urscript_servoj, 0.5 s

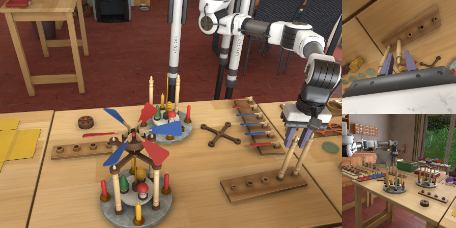R joints -52 96 86 69 86 96 -16, 842 186 168, 0 0 -100, -2 -100 0, 30. Torso joints 654. Base. Camera 1451 -190 703, -80 2 -59, -1 100 5
servoj([-0.9030, 1.6691, 1.4986, 1.1986, 1.5038, 1.6690, -0.2823])
rq_move(186)
set_torso([0.654])
set_base([0.000, 0.000, 0.0000])

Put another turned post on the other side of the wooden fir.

servoj([-0.9034, 1.6609, 1.5045, 1.2007, 1.5090, 1.6607, -0.2829])
rq_move(232)
